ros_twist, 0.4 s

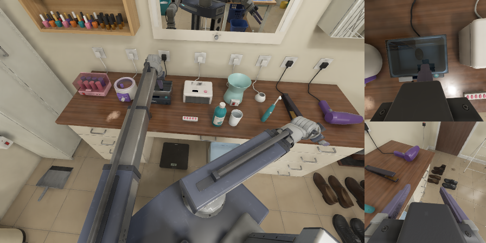R -114 -749 210, -36 -73 -59, -90 44 0, 80. L 706 -437 120, 17 -18 -97, -71 -71 1, 0. Camera 15 -49 802, 45 -37 -81, -64 -77 0

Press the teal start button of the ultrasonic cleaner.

right_twist: {linear: {x: 0.000, y: 0.000, z: 0.000}, angular: {x: 0.00, y: 0.00, z: 0.00}}
right_gripper: {position: 0.080}
left_twist: {linear: {x: -0.092, y: 0.015, z: 0.007}, angular: {x: -0.05, y: -0.07, z: 0.00}}
left_gripper: {position: 0.000}
